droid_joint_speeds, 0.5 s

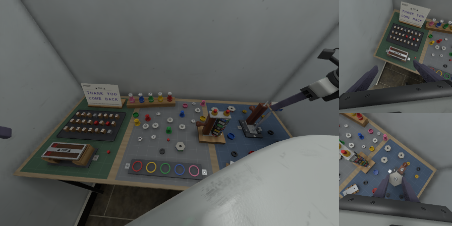R joints 100 125 -86 108 -85 82 -18, 260 -611 1018, 37 0 -93, 1 -100 0, 43. L joints 146 71 -120 121 -79 87 47, 428 320 1138, 37 0 -93, 0 -100 0, 128. Torso joints 392. Base. Head -25 48. Camera 141 -33 1359, 61 -28 -74, -42 -91 0

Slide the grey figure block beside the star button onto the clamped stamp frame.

[-0.02, 0.04, -0.23, 0.02, -0.05, -0.23, -0.02, 0.74, 0.00, 0.00, 0.00, 0.00, 0.00, 0.00, 0.00, 0.00, 0.000, 0.000, 0.000, 0.000, 0.00, 0.00]
